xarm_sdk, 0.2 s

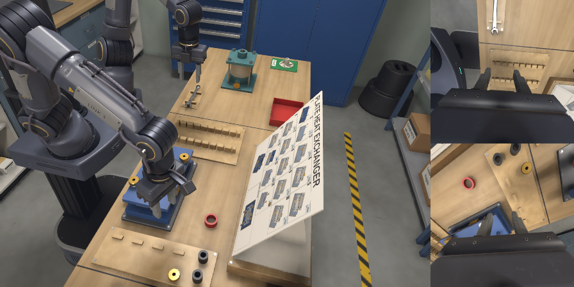R 464 -349 139, 0 1 -100, -38 -92 -1, 42. L 371 155 202, 0 0 -100, 100 0 0, 50. Base. Camera 668 -753 756, -15 72 -67, 97 24 4
right.set_servo_cartesian([463.9, -348.8, 138.6, -179.6, 0.4, -22.4])
right.set_gripper_position(324)
left.set_servo_cartesian([370.8, 155.4, 202.3, 179.8, 0.0, 90.2])
left.set_gripper_position(385)
base.move(0.0, 0.0, 0.0)

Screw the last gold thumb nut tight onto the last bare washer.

right.set_servo_cartesian([494.5, -401.0, 137.6, -179.8, -0.1, -4.1])
left.set_servo_cartesian([371.0, 155.4, 202.2, 179.8, -0.1, 90.2])
